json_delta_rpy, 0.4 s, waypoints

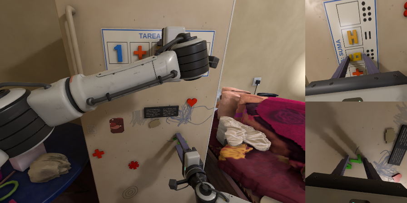R 686 -137 783, 99 12 0, 0 6 100, 58. L 674 -45 1177, 99 12 -1, -1 0 -100, 56. Base. Head -2 22. Camera 163 -2 1200, 93 -2 -37, -3 -100 0

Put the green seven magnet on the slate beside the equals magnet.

{"right": {"position": {"x": 1.4, "y": -4.5, "z": 0.3}}, "left": {"position": {"x": -0.1, "y": -0.1, "z": 0.0}}, "base": {"forward": -0.1, "left": 0.0, "turn_left": 0.0}}
